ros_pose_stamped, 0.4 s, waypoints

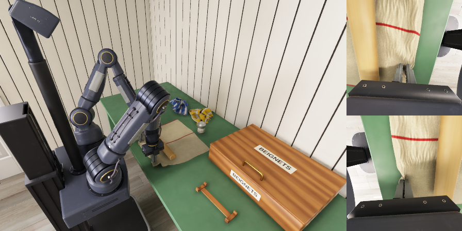R 327 -94 14, 0 0 -100, 100 0 0, 2. L 338 104 14, 0 0 -100, -100 -1 0, 8. Base. Camera 31 -784 794, 44 71 -55, 85 -53 -1
right_pose: {position: {x: 0.3274, y: -0.0940, z: 0.0136}, orientation: {x: -0.708, y: -0.707, z: -0.001, w: 0.001}}
right_gripper: {position: 0.0018}
left_pose: {position: {x: 0.3378, y: 0.1037, z: 0.0140}, orientation: {x: -0.709, y: 0.705, z: 0.000, w: 0.002}}
left_gripper: {position: 0.0085}
base: {forward: 0.0000, left: 0.0000, turn_left: 0.000}

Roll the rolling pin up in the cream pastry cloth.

right_pose: {position: {x: 0.3344, y: -0.0946, z: 0.0262}, orientation: {x: -0.708, y: -0.706, z: 0.019, w: 0.016}}
right_gripper: {position: 0.0000}
left_pose: {position: {x: 0.3432, y: 0.1042, z: 0.0272}, orientation: {x: -0.708, y: 0.706, z: 0.019, w: -0.016}}
left_gripper: {position: 0.0061}
base: {forward: -0.0002, left: 0.0000, turn_left: 0.000}
